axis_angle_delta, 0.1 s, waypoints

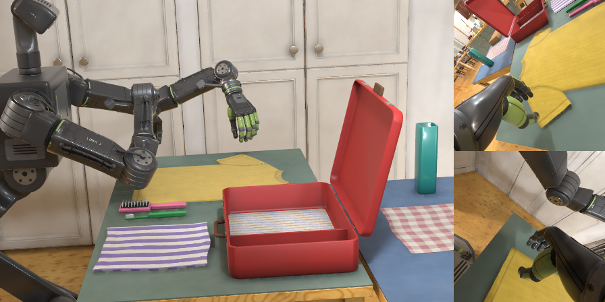R 314 135 76, -1 0 -100, 0 100 0, 52, tips 15 13 125, 21 80 126, 4 80 125, -12 81 122, -27 84 109. L 612 216 80, 1 -1 -100, -39 92 -1, 36, tips 15 -21 125, 21 -72 125, 4 -73 126, -12 -73 122, -28 -75 109. Base. Camera 514 -2010 672, 2 96 -28, 100 -4 -5

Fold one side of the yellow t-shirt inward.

right position: -0.2 0.1 -1.8; rotation: 0.61 -0.76 -0.23 0.4; gripper: 3.8; thumb: 0.0 0.6 0.0; index: 0.0 -0.8 0.0; middle: 0.0 -0.8 0.0; ring: 0.0 -0.8 0.0; little: 0.0 -0.8 0.0
left position: 0.0 0.1 -1.8; rotation: -0.08 0.34 0.94 0.5; gripper: 3.6; thumb: 0.0 0.0 0.0; index: 0.0 0.0 0.0; middle: 0.0 0.1 -0.1; ring: 0.0 -0.1 0.0; little: 0.0 0.0 0.0
base: 0.1 0.0 0.0
